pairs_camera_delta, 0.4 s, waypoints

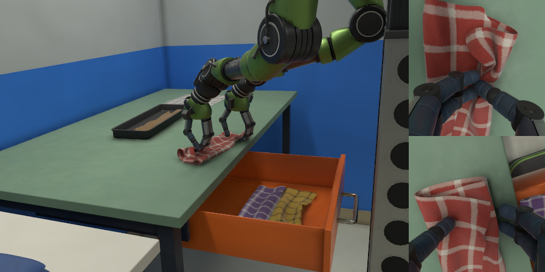R 109 -5 1361, 1 95 32, 81 18 -56, 52, tips 0 -35 146, 12 34 146, -12 34 147. L -18 29 1229, 2 96 29, -85 -14 51, 0, tips 0 5 143, 12 -5 146, -12 -6 147. Base. Camera 1204, -5 -96 -28

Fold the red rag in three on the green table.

R: position x=+0 y=+0 z=+0 rotation rx=+0.1 ry=+0.0 rz=+0.0 grip=+1 index index_x=+0 index_y=+0 index_z=+0 middle middle_x=+0 middle_y=+0 middle_z=-1 | L: position x=+18 y=+1 z=-12 rotation rx=+0.9 ry=-0.7 rz=+2.2 thumb thumb_x=+0 thumb_y=-12 thumb_z=-5 index index_x=+0 index_y=+10 index_z=-5 middle middle_x=+0 middle_y=+12 middle_z=-6 | base forward=+0 left=+0 turn_left=+0.0
